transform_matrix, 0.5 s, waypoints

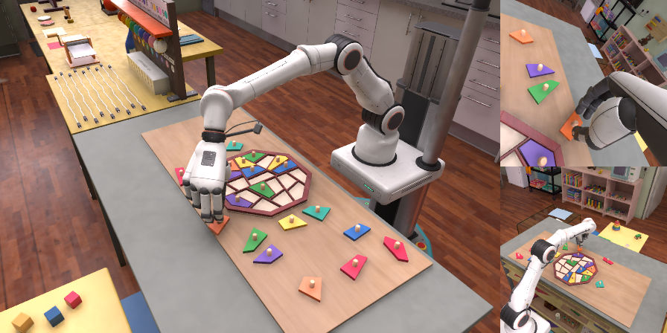R 780 85 65, 0 -1 -100, 68 73 -1, 25, tips 21 43 177, 34 90 178, 9 90 178, -14 57 94, -30 55 85. Base. Camera 1097 796 797, -41 -69 -60, -85 52 -1
matrix: -0.733 0.680 -0.002 0.780 0.680 0.733 -0.006 0.085 -0.003 -0.006 -1.000 0.065; gripper: 0.025; thumb: 0.021 0.043 0.177; index: 0.034 0.090 0.178; middle: 0.009 0.090 0.178; ring: -0.014 0.057 0.094; little: -0.030 0.055 0.085
base: 0.000 0.000 0.000

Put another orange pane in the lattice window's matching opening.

matrix: -0.738 0.674 0.006 0.781 0.675 0.738 0.001 0.085 -0.004 0.005 -1.000 0.047; gripper: 0.014; thumb: 0.021 0.050 0.177; index: 0.034 0.082 0.178; middle: 0.009 0.083 0.178
